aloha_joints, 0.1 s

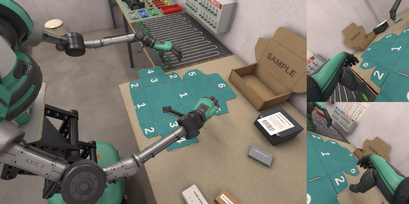R joints 49 33 -49 63 87 -27 -39, 676 -156 81, 37 27 -89, 72 52 46, 69, tips 15 5 124, 21 89 126, 4 89 125, -12 90 122, -27 92 108. L joints 39 25 -22 62 71 -37 -44, 682 215 78, 40 -22 -89, -76 46 -45, 70, tips 15 -4 124, 21 -89 126, 4 -89 125, -12 -90 122, -28 -92 108. Torso joints 341. Base. Camera 358 -539 693, 17 62 -76, 95 -30 -4
[0.681, 0.441, -0.379, 1.087, 1.241, -0.648, -0.775, 0.73, 0.015, -0.004, 0.124, 0.021, -0.089, 0.126, 0.004, -0.089, 0.125, -0.012, -0.090, 0.122, -0.028, -0.092, 0.108, 0.855, 0.567, -0.853, 1.107, 1.524, -0.464, -0.685, 0.72, 0.015, 0.005, 0.124, 0.021, 0.089, 0.126, 0.004, 0.089, 0.125, -0.012, 0.090, 0.122, -0.027, 0.092, 0.108, 0.341, 0.000, 0.000, 0.000]

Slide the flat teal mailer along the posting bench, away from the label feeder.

[0.684, 0.423, -0.382, 1.061, 1.245, -0.634, -0.798, 0.72, 0.015, -0.004, 0.125, 0.021, -0.089, 0.126, 0.004, -0.089, 0.125, -0.012, -0.090, 0.122, -0.027, -0.092, 0.108, 0.842, 0.557, -0.841, 1.084, 1.549, -0.462, -0.731, 0.72, 0.015, 0.004, 0.124, 0.021, 0.089, 0.126, 0.004, 0.089, 0.125, -0.012, 0.090, 0.122, -0.027, 0.092, 0.108, 0.341, 0.000, 0.000, 0.000]
